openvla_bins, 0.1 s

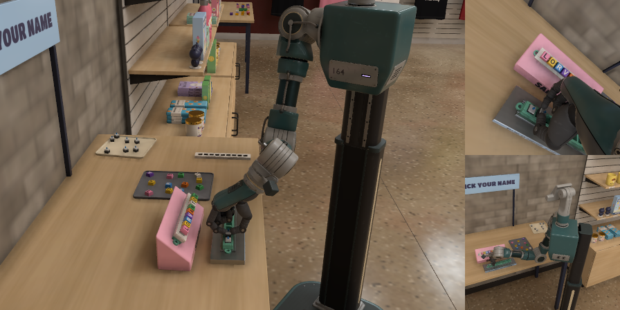R -12 188 1149, -4 92 38, -100 -5 0, 2, tips 18 34 106, 18 58 108, 7 45 63, -10 42 57, -22 41 51. Base. Camera 678, 2 -91 -41

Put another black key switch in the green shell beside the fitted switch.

128 129 128 128 128 128 0 128 128 128 128 128 128 128 128 128 128 128 128 128 128 128 128 128 128
